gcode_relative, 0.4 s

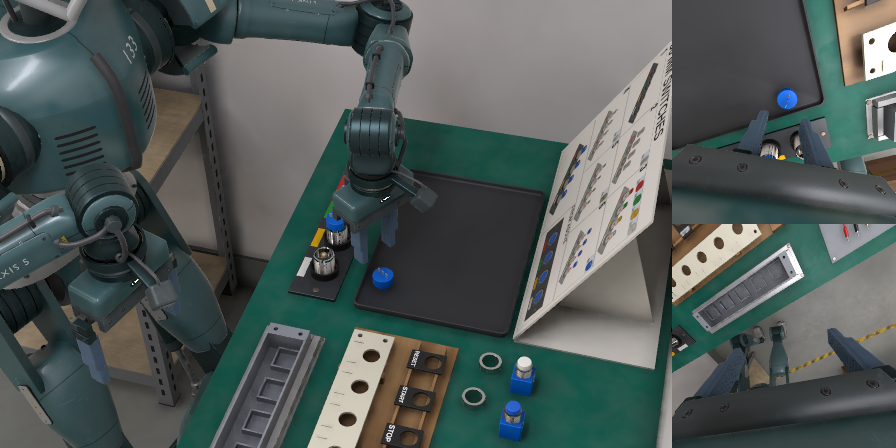R 379 -243 240, 0 0 -100, 0 -100 0, 110. L 430 169 69, 0 0 -100, -27 -96 0, 41. Base. Camera 1076 -783 1195, -44 58 -68, 82 57 -4

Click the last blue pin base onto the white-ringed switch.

T2 G91 G1 X12.7 Y-5.5 Z-12.3 A0.4 B-0.3 C0.0 S41.3
